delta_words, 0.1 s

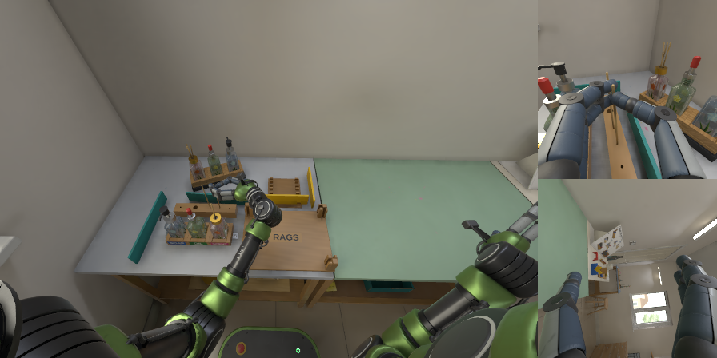R 633 461 263, 81 -4 59, -3 -100 -2, 126, tips 0 -75 146, 12 74 147, -12 74 147. L -190 572 483, -94 10 33, 34 7 94, 0, tips 0 -11 133, 12 -22 148, -12 -22 148. Base. Camera 749, 0 75 66, 100 0 0

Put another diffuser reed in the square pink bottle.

R right 0i500500500m500500500 L up 1t500500500i500502499m500505499 B500500500
